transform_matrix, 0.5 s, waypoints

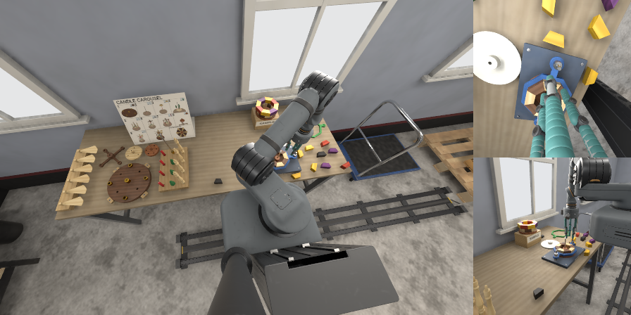R 423 -240 118, 0 0 -100, -53 -85 0, 36. Base. Camera 3 159 938, 46 -7 -89, -16 -99 0
matrix: 0.849 -0.528 -0.005 0.423 -0.528 -0.849 0.004 -0.240 -0.006 -0.001 -1.000 0.118; gripper: 0.036
base: 0.000 0.000 0.000

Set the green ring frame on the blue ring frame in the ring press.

matrix: 0.999 0.052 0.000 0.548 0.052 -0.999 0.004 -0.237 0.000 -0.004 -1.000 0.090
